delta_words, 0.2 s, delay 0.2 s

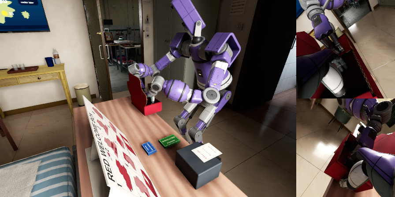R -67 460 999, -8 99 -8, 45 -4 -89, 32, tips 15 31 124, 23 79 126, 6 78 125, -10 40 66. L -10 477 879, -5 100 -3, 58 1 -82, 56, tips 15 -11 125, 24 -83 126, 6 -82 125, -10 -40 66. Base. Camera 1254, -1 43 90, 100 2 0

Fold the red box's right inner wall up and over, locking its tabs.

R left 3 down 3 away 1 tipnear 1 tipright 1 close 4t500505500i500501500m500499500r500500501 L right 3 down 15 near 3 tipnear 1 tipright 1 close 15t502497500i499505500m500500500r500500499 B500500500
